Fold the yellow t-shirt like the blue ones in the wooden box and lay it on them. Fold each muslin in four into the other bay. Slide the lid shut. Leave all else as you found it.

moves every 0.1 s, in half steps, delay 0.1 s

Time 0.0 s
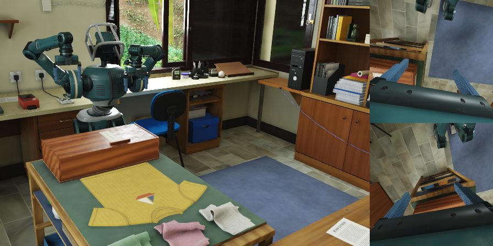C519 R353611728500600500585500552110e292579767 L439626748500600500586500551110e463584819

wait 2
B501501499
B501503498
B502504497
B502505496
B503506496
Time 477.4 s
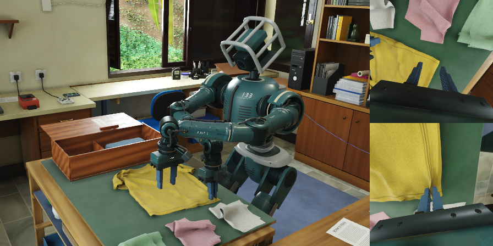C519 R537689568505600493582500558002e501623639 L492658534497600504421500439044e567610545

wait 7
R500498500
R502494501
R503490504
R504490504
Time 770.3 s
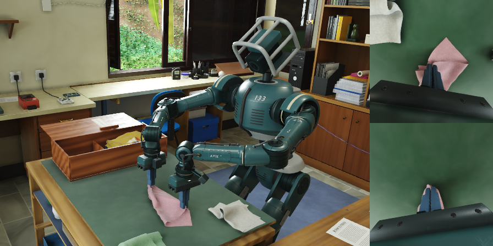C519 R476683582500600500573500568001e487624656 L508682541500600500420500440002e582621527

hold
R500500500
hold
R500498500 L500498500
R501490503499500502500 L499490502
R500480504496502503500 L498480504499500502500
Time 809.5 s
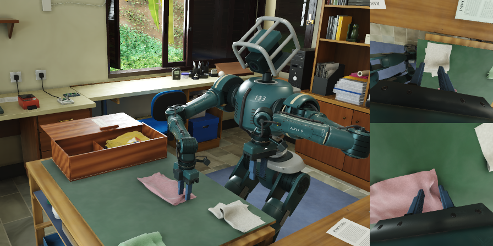C519 R509688568497600504558505418037e498629640 L570648535500600500414500450034e642606517

hold
R500500500
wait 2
R500502500
R500504500
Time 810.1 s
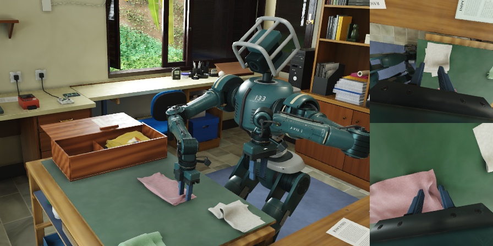C519 R510688568497600504558505418037e498629639 L570648535500600500414500450034e642606517

R500506500
R500506500
R500506500
R499506502
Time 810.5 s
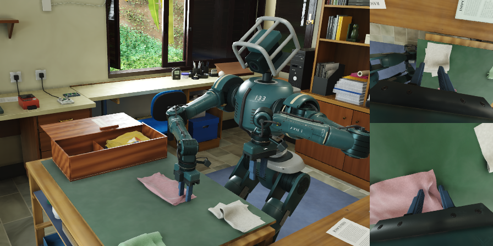C519 R510690568497600504558505418037e498629639 L570648535500600500414500450034e642606517

R500506500
R500508500
hold
hold
R499506502
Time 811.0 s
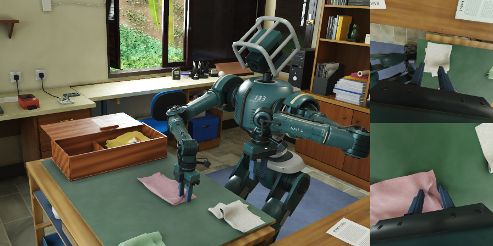C519 R510690568497600504558505418037e498629639 L570648535500600500414500450034e642606517

hold
L500500500
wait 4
R499506502502500501494
hold
R496508504502500501495
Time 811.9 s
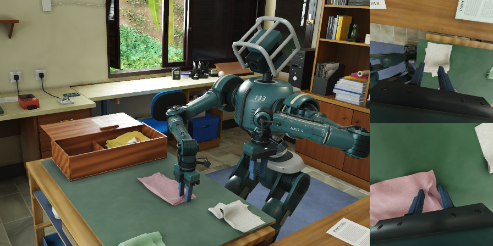C519 R510690568497600504558504419032e498630639 L571648535500600500414500450034e642606517

R495506506
R494506508504502502495
R494506508
R495508506504500502495
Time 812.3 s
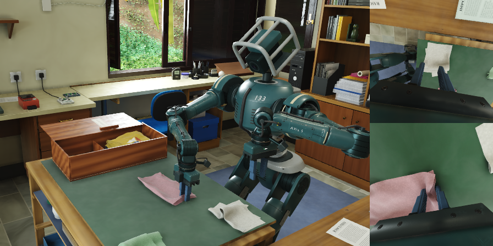C519 R510690568497600504557505418023e498630640 L570648535500600500414500450034e642606517

R494508508
R494506508503500504494
R494506508
R495508506504500502496
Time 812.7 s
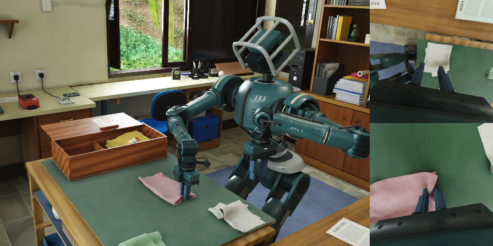C519 R509690569496600505558506418013e498629640 L570648535500600500414500450034e642606517

R494506508
R495506506504500502497
R495506506
R495506506503500504500
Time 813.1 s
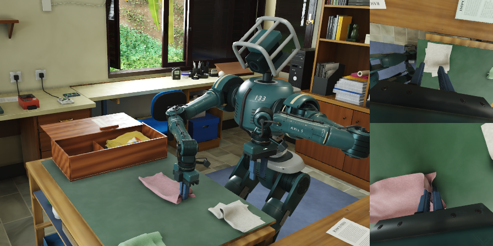C519 R509690570496600506558508419008e498629640 L570648535500600500414500450034e642606517

R492506507
R492508507505500503500
hold
R495506506
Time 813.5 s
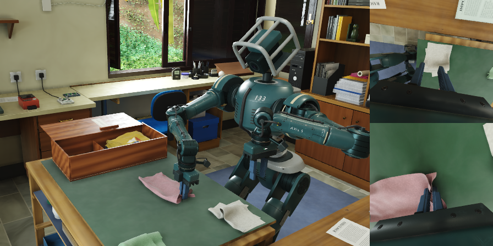C519 R509690570495600508558509419008e498629639 L571648535500600500414500450034e642606517

hold
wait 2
R493504505502502501500
R493500505500502500500
R493496505496502500500
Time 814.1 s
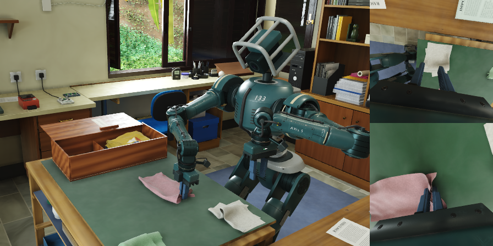C519 R508690570495600508557510419008e498629639 L571648535500600500414500450034e642606517

R496492503496500498500
R499488502496500498500
R497488501496500498500
R496490503496500498500
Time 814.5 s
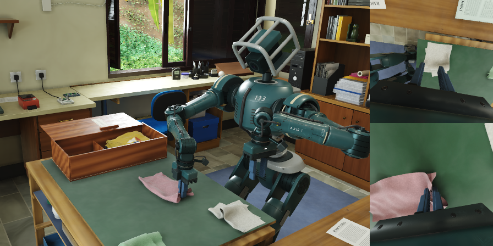C519 R507688571496600505557507418008e496629642 L570648535500600500414500450034e642606517

R498490504496500498500
R498490504496500496500
R498490504496500496500
R498490504
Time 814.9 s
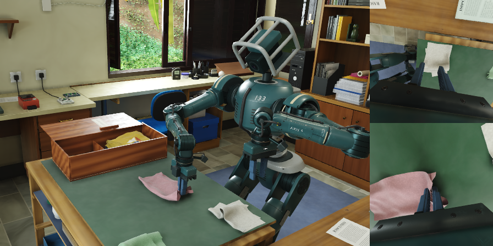C519 R507686572498600503557503418008e494628644 L570648535500600500414500450034e642606517

R498490504496500498500
R496490503496500498500
R496492504496500498500
R498490504497500496500
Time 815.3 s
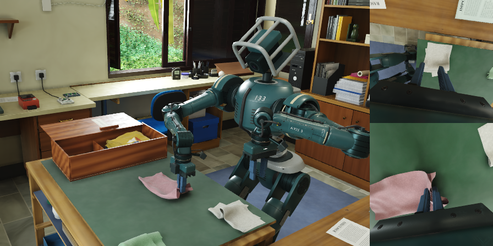C519 R506684573499600500557500418008e493628646 L570648535500600500414500450034e642606517

R498490504497500496500
R496490504496500498500
R496492504496500498500
R497492505496500498500
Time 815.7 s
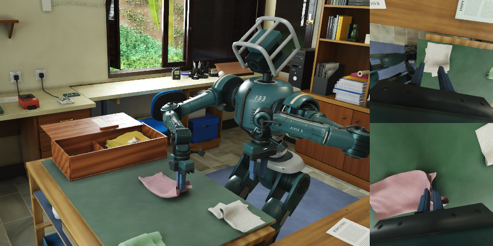C519 R505682574501600497557497418008e491628649 L570648535500600500414500450034e642606517

R497492505497500496500
R497492505
R499496502498500499500
R500498500
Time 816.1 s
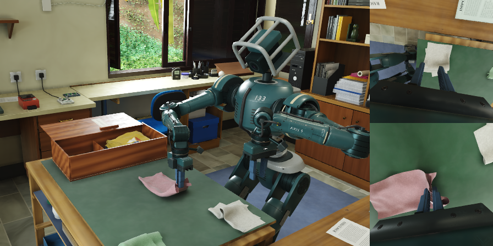C519 R505680575503600495557494418008e490628651 L570648535500600500414500450034e642606517

hold
hold
R496494503499500497500
R494488508496498496500
R490482515494498495500
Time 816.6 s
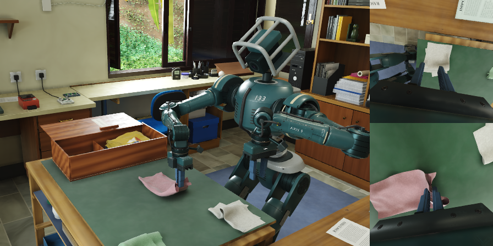C519 R505679575504600494557493418008e490627652 L570648535500600500414500450034e642606517

R487480518492500494500
R483478521488500492500
R481478524487500491500
R480480526487500491500
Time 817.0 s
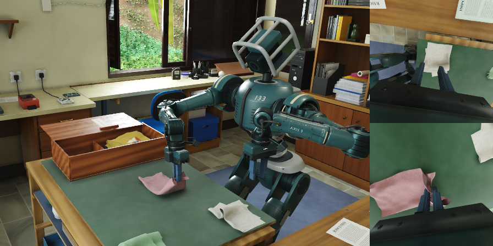C519 R502675578509599488557485419008e487627659 L570648535500600500414500450034e642606517

R479482528489500490500
R478486529489500490500
R478488531487500491500e488498555
R476492530487500491500e491500554
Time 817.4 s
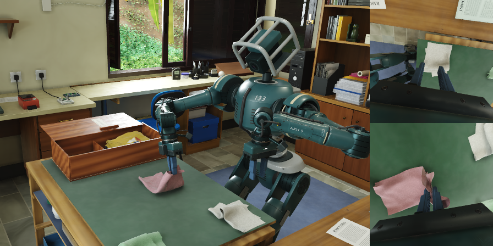C519 R497671585516596478555472421008e483628673 L570648535500600500414500450034e642606517

R476494530488500492500
R478500531488500492500
R478504531488500492500
R479508528489500490500
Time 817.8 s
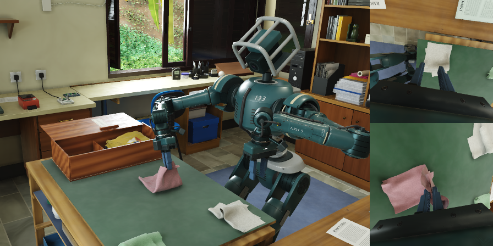C519 R492670592522592469553462425008e482630685 L570648535500600500414500450034e642606517

R481510524490500493500
R484510519492500494500
R488508514
R494504508498500499500
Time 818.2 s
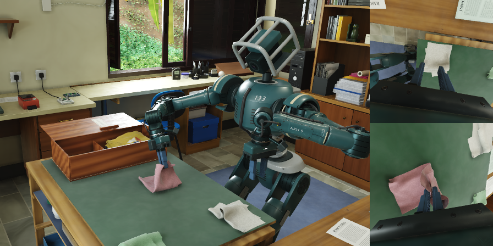C519 R488672597527589462551454427008e483632691 L570648535500600500414500450034e642606517

hold
hold
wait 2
R498502504498500499500
R496504507496500498500
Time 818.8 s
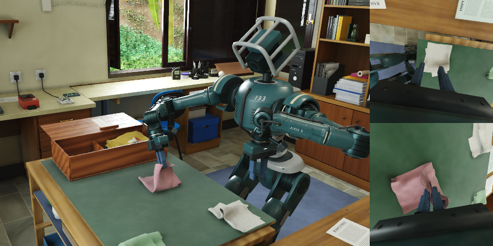C519 R488672597527588462551453428008e483633692 L570648535500600500414500450034e642606517

R492508512496500496500
R488512514494500495500
R487516518493500496500
R487516518493500496500
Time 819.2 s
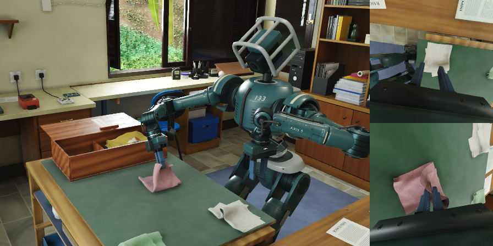C519 R486675600530586458549449430008e485634697 L570648535500600500414500450034e642606517

R487516518496500496500
R487518518496500496500
R487520518495500497500
R487520518495500497500
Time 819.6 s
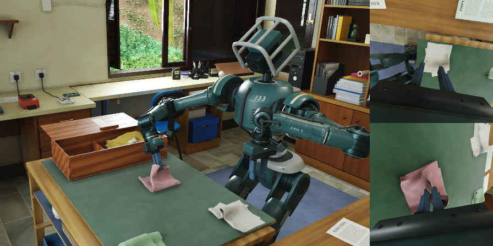C519 R483678603532584455548445432008e486636700 L570648535500600500414500450034e642606517

R488520514495500497500
R489518512496500498500
R493516510
R496510507499500497500
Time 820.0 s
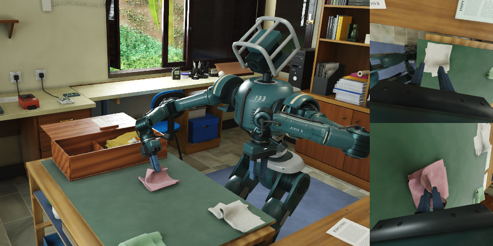C519 R480682607533581452547442434008e487638704 L570648535500600500414500450034e642606517

R498506504
R499502502500500500500
hold
hold
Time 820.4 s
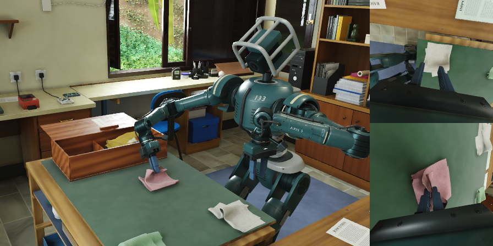C519 R480683608534581452547441434008e488638704 L570648535500600500414500450034e642606517

R497500501
R496500503498500499500
R496500503496500498500
R498500504
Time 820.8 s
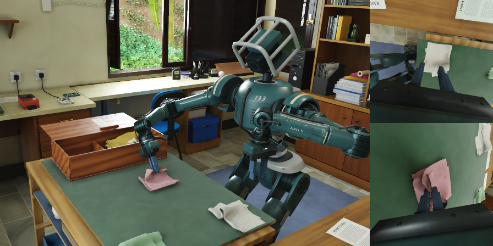C519 R480683608535580451546440435008e488638705 L570648535500600500414500450034e642606517

R496498503498500499500
R496498503496500498500
R498500504
hold
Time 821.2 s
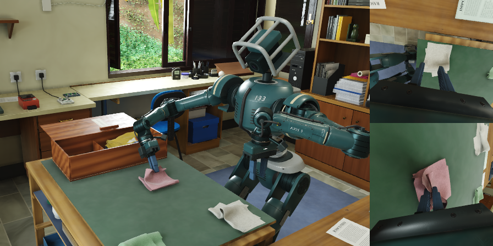C519 R479683609536579449546438436008e488638706 L570648535500600500414500450034e642606517

hold
hold
R500500500500500500526
hold
hold
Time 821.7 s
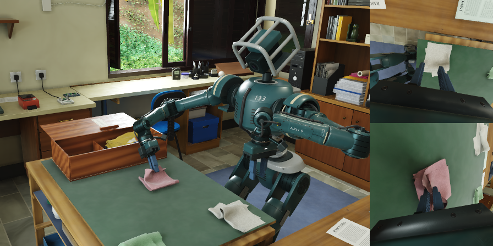C519 R479683609535579449546438436014e488638706 L570648535500600500414500450034e642606517

hold
hold
hold
hold
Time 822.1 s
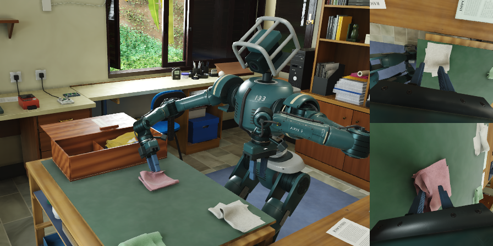C519 R479683609535579449546438436034e488638706 L570648535500600500414500450034e642606517

hold
R496504504505500503500
R491506509512500508500
R487508516517502511500
R487508521522500513500
